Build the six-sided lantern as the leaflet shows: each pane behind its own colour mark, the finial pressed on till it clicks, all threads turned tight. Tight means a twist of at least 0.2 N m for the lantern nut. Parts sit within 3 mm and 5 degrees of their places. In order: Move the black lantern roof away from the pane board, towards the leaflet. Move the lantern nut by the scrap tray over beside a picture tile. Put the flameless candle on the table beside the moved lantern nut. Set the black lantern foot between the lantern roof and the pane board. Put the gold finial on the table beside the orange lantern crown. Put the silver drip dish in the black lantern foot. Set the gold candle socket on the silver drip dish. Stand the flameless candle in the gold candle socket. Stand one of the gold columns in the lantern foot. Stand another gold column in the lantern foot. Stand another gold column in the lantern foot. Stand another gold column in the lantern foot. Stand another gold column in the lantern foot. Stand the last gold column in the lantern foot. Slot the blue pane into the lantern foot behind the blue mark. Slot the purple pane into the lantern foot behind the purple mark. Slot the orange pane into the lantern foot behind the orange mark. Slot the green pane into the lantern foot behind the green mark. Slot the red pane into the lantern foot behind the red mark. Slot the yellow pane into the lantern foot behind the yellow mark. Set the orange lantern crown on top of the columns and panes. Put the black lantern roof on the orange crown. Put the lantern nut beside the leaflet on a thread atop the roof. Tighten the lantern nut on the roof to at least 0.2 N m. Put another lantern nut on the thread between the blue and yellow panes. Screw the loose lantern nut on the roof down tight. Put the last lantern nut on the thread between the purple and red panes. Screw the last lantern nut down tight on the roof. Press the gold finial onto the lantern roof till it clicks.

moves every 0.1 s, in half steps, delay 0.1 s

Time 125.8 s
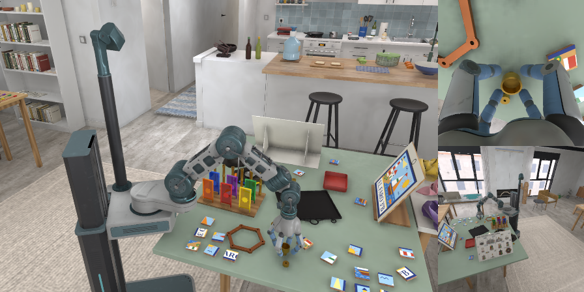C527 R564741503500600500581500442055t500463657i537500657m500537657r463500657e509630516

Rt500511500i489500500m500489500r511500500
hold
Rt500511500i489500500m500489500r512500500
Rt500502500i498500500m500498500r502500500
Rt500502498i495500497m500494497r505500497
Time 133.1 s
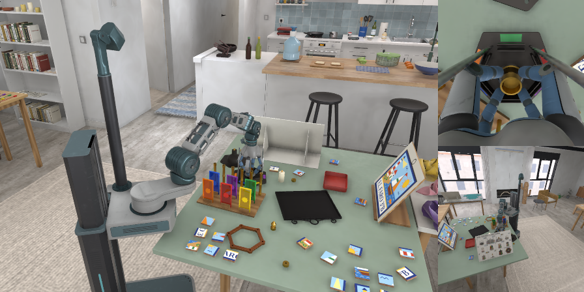C527 R541735646500600500594500465048t500467657i533500657m500533657r467500657e497637599

R499418498m500501500
R499400498t500499500
R500392500
R501392497
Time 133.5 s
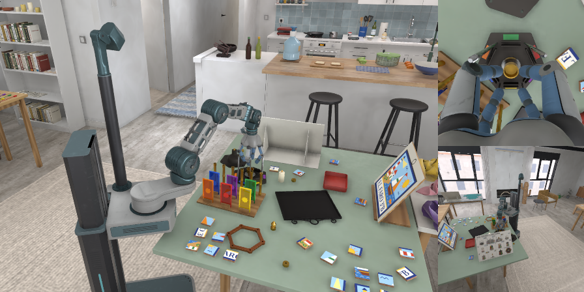C527 R541715646500600500594500465049t500466657i534500657m500534657r466500658e493630595

R500398484498504501500
R496406465498508501500
R494430439500512500500
R493456414500518500500
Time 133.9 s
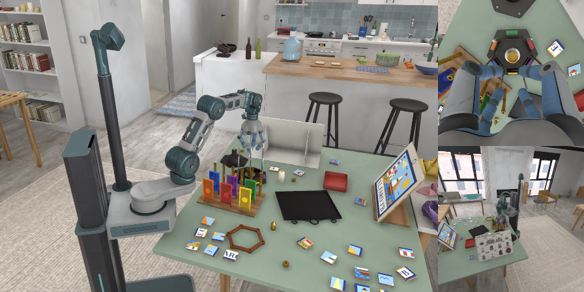C527 R540695639501600500592499460050t500465657i534500657m500534657r466500658e489623588

R493480397498520501500
R490492392499520503500
R489498391499522503500
R489500388498522501500
